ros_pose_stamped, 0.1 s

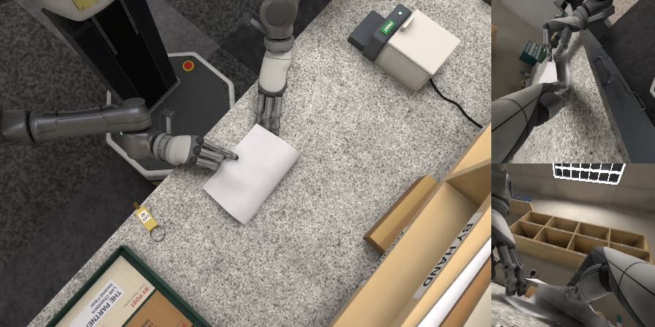R 448 -89 61, 84 45 -29, 32 1 95, 0, tips 17 40 136, 18 54 135, 7 48 68, -12 47 60. L 420 118 7, 26 17 -95, -37 93 7, 38, tips 30 -105 101, 30 -152 108, 5 -165 110, -19 -156 105. Camera 623 -233 953, -15 17 -97, 75 66 -1
right_pose: {position: {x: 0.4483, y: -0.0891, z: 0.0609}, orientation: {x: 0.462, y: 0.658, z: 0.531, w: 0.269}}
right_gripper: {position: 0.0000}
right_thumb: {thumb_x: 0.0166, thumb_y: 0.0399, thumb_z: 0.1358}
right_index: {index_x: 0.0183, index_y: 0.0541, index_z: 0.1353}
right_middle: {middle_x: 0.0069, middle_y: 0.0483, middle_z: 0.0679}
right_ring: {ring_x: -0.0115, ring_y: 0.0466, ring_z: 0.0605}
left_pose: {position: {x: 0.4201, y: 0.1183, z: 0.0070}, orientation: {x: -0.182, y: 0.970, z: 0.062, w: 0.145}}
left_gripper: {position: 0.0379}
left_thumb: {thumb_x: 0.0304, thumb_y: -0.1045, thumb_z: 0.1011}
left_index: {index_x: 0.0303, index_y: -0.1519, index_z: 0.1075}
left_middle: {middle_x: 0.0046, middle_y: -0.1654, middle_z: 0.1101}
left_ring: {ring_x: -0.0188, ring_y: -0.1565, ring_z: 0.1051}

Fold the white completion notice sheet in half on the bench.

right_pose: {position: {x: 0.4481, y: -0.0887, z: 0.0610}, orientation: {x: 0.462, y: 0.658, z: 0.531, w: 0.270}}
right_thumb: {thumb_x: 0.0187, thumb_y: 0.0581, thumb_z: 0.1300}
right_index: {index_x: 0.0201, index_y: 0.0404, index_z: 0.1300}
right_middle: {middle_x: 0.0069, middle_y: 0.0475, middle_z: 0.0684}
right_ring: {ring_x: -0.0110, ring_y: 0.0460, ring_z: 0.0606}
left_pose: {position: {x: 0.4141, y: 0.1416, z: 0.0153}, orientation: {x: -0.182, y: 0.970, z: 0.062, w: 0.147}}
left_gripper: {position: 0.0394}
left_thumb: {thumb_x: 0.0306, thumb_y: -0.1041, thumb_z: 0.1006}
left_index: {index_x: 0.0287, index_y: -0.1549, index_z: 0.1047}
left_middle: {middle_x: 0.0045, middle_y: -0.1659, middle_z: 0.1095}
left_ring: {ring_x: -0.0192, ring_y: -0.1561, ring_z: 0.1054}
